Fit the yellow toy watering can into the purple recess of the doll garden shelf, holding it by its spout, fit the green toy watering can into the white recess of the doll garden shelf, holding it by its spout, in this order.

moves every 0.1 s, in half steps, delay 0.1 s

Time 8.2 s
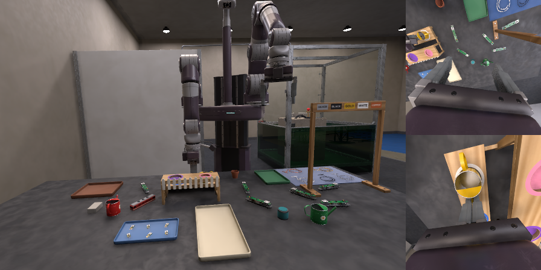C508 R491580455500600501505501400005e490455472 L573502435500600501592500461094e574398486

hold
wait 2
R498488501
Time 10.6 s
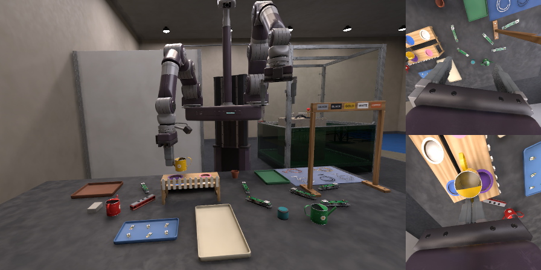C508 R465558435501600501482501402005e472444475 L573502435500600501592500461094e574398486

R475510482
R491510494499502503500
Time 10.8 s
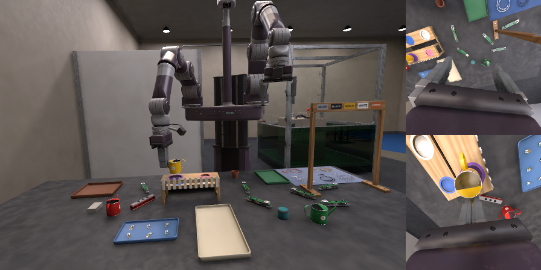C508 R462559433501600501481501402005e471447474 L573502435500600501592500461094e574398486

R497506499
hold
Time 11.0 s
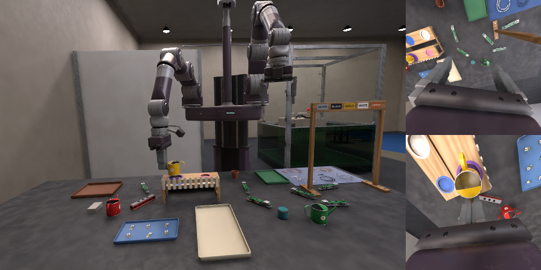C508 R462560433500600501480501402005e471447474 L573502435500600501592500461094e574398486

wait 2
R501500502
R502504503499500498500
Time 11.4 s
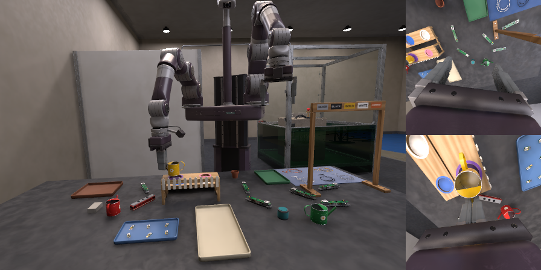C508 R462560432500600501480501402005e471448474 L573502435500600501592500461094e574398486

R504506502
R504508502
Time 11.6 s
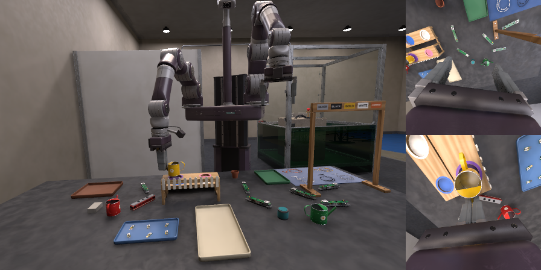C508 R462561433501600501480501402005e471448474 L573502435500600501592500461094e574398486

R505508501
R504510502
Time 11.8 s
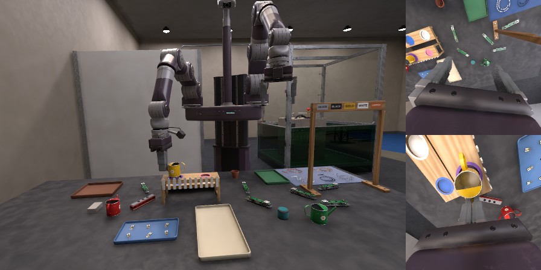C508 R462562432501600501480501402005e471449473 L573502435500600501592500461094e574398486

R501510502
R501508502
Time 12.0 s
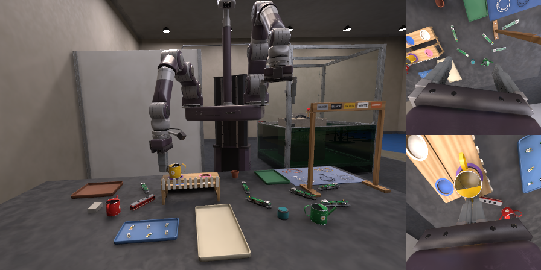C508 R463562432501600501480501402005e471450473 L573502435500600501592500461094e574398486

R499508503
R499510503
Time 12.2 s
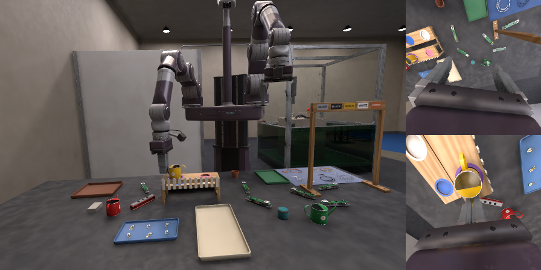C508 R463564432501600501480501402005e471451473 L573502435500600501592500461094e574398486

R499510503
R499498503
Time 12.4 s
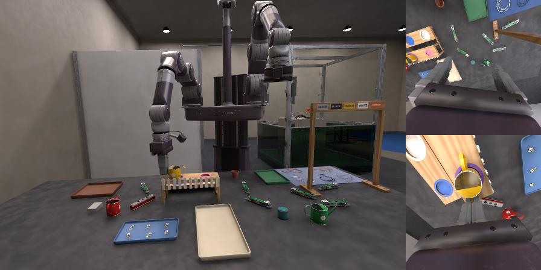C508 R463565432501600501480501402005e471452473 L573502435500600501592500461094e574398486

hold
R500498500
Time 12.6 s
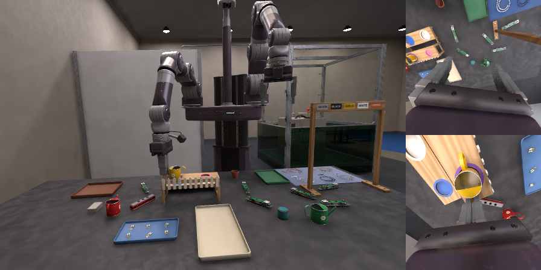C508 R463565433501600500480501402005e471451473 L573502435500600501592500461094e574398486

hold
hold
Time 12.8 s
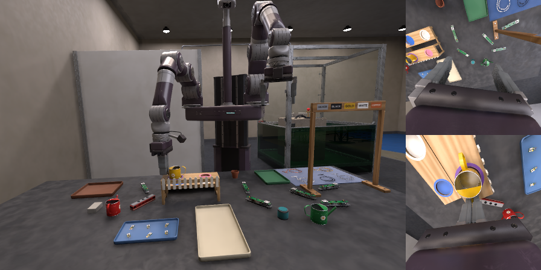C508 R463565432501600501480501402005e471452473 L573502435500600501592500461094e574398486

hold
R499498503500500500523
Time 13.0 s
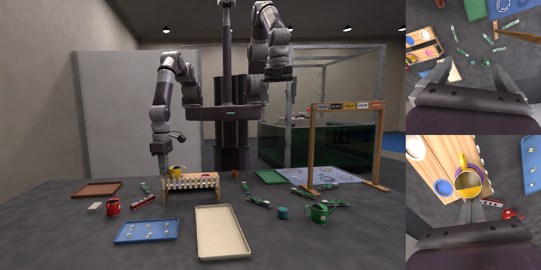C508 R463565432501600500480501402005e471451473 L573502435500600501592500461094e574398486

hold
hold
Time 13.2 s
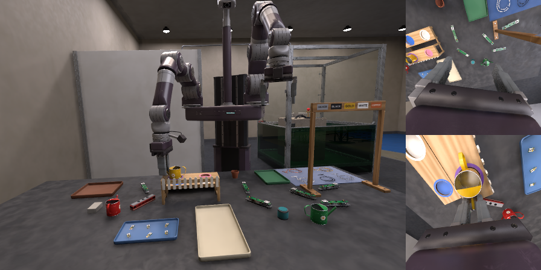C508 R463565432501600501480501402028e471452473 L573502435500600501592500461094e574398486

R501498502
hold
R501492502
R499484503
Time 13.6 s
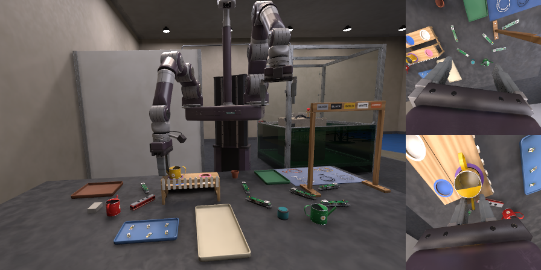C508 R463565432501600501480501402028e471451473 L573502435500600501592500461094e574398486

R499466503
R499446503498500501540
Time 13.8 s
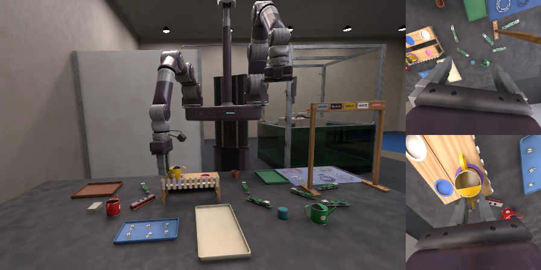C508 R463563432501600501480501402028e471449473 L573502435500600501592500461094e574398486

R491432505500500500540
R477432512500500500540
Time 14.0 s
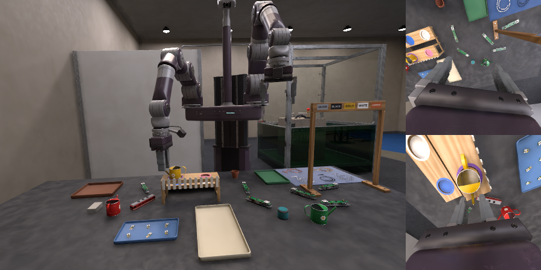C508 R463558432500600500480500402042e471446474 L573502435500600501592500461094e574398486

R454444521500500500525
R434466531
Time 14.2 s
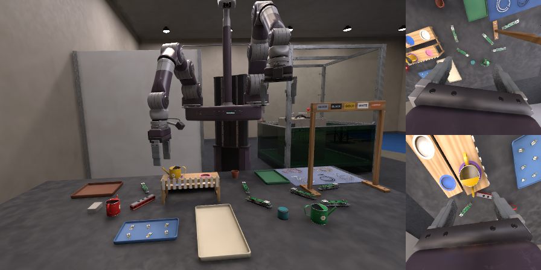C508 R460550434500600499480500402093e469438478 L573502435500600501592501461094e574398486

R423480535
R420486535
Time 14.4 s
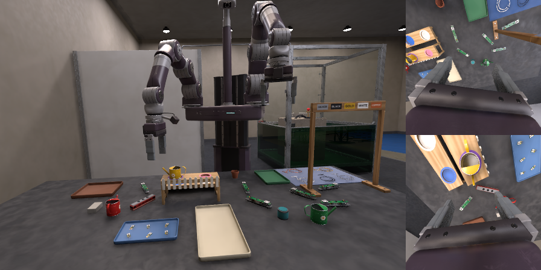C508 R452547437500600500480500402094e464436481 L573502435500600501592501461094e574398486

R436488530
R457492522
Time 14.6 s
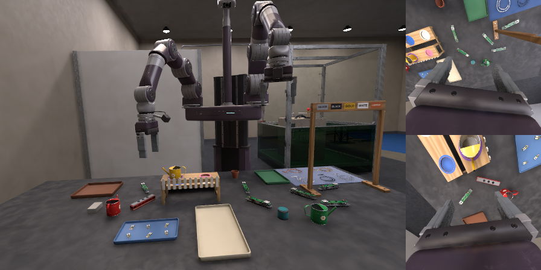C508 R446546439501600500480500402094e462436482 L573502435500600501592501461094e574398486

R478494514
R491496505500500500500
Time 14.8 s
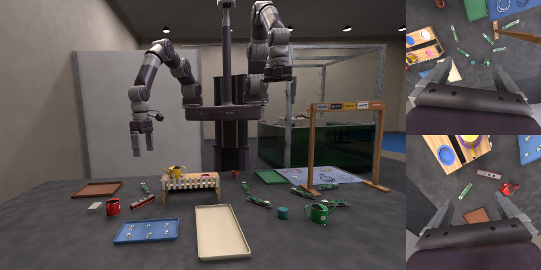C508 R440545442501600500480500402094e458435484 L572502435500600501592500461094e574398486

R499498503
hold
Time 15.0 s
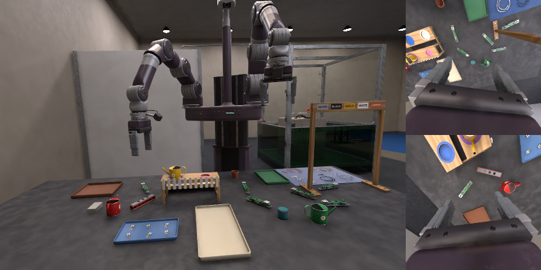C508 R440545442501600500480500402094e458435484 L573502435500600501592500461094e574398486

hold
hold
L504508495500496500494
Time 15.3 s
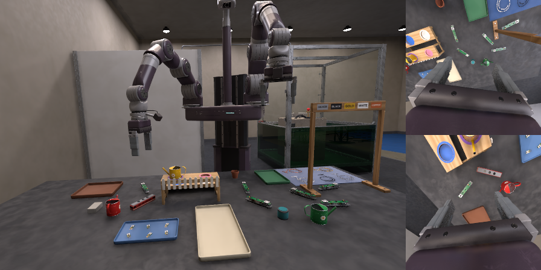C508 R440545442501600500480500402094e458435484 L573502435500600501592500461094e574398486

L509520488497490499488
L517536473497480499500
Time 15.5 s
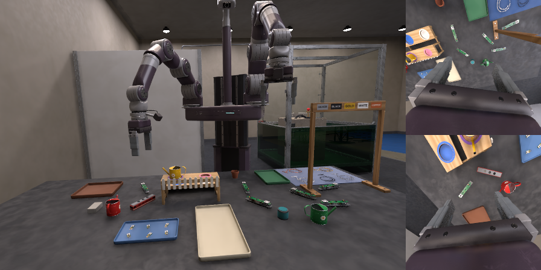C508 R440545442501600500480500402094e458435484 L573504434500600500593500464082e574399484

L524550462500470500494
L528562454500458500500
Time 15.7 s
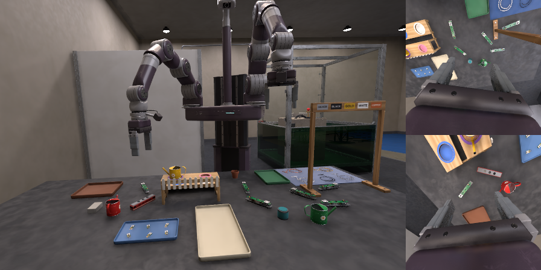C508 R440545442501600500480500402094e458435484 L575509430500600501597500474076e575401477

L529568452498448501494
L529568452497444499500
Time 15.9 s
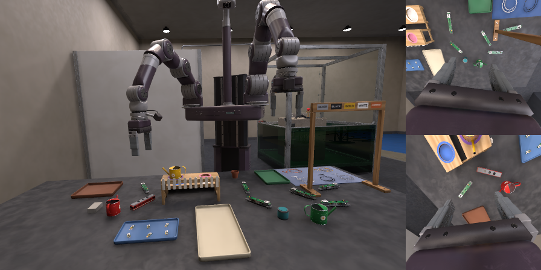C508 R440545442501600500480500402094e458435484 L578514426500600501599500487070e576403473

L528564454497442499494
L527562456497440499500
